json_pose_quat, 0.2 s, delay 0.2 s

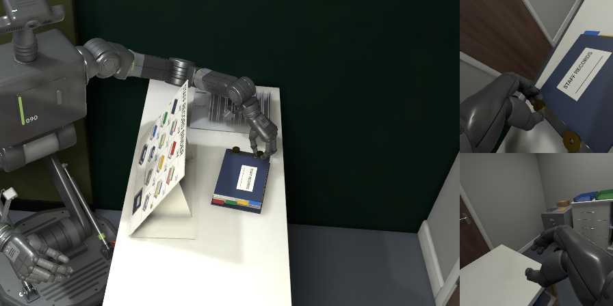R 588 -206 201, 46 71 -53, 89 -35 29, 35, tips 15 22 124, 24 72 125, 7 72 125, -10 40 66, -21 39 60. L 451 555 56, 0 0 -100, -96 -29 0, 15, tips 16 -32 124, 24 -62 125, 6 -62 124, -10 -40 62, -21 -39 56. Base. Camera 1427 -524 1383, -53 51 -68, 63 77 9
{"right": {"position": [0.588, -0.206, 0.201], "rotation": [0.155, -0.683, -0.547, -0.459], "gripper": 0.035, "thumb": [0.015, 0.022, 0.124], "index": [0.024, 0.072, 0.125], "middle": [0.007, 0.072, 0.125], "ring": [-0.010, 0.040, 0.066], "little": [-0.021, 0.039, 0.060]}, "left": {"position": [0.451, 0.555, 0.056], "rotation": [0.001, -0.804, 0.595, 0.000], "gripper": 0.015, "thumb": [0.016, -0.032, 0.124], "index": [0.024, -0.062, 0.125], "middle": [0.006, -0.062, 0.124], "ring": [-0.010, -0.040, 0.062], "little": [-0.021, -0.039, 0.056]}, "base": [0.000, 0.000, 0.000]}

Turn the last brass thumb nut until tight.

{"right": {"position": [0.588, -0.207, 0.201], "rotation": [0.156, -0.683, -0.547, -0.459], "index": [0.023, 0.072, 0.125], "ring": [-0.010, 0.041, 0.065]}, "left": {"position": [0.452, 0.555, 0.057], "rotation": [0.003, -0.617, 0.787, -0.002], "gripper": 0.000, "thumb": [0.016, -0.052, 0.117], "index": [0.022, -0.052, 0.122], "middle": [0.005, -0.052, 0.120], "ring": [-0.010, -0.041, 0.057], "little": [-0.021, -0.041, 0.052]}}
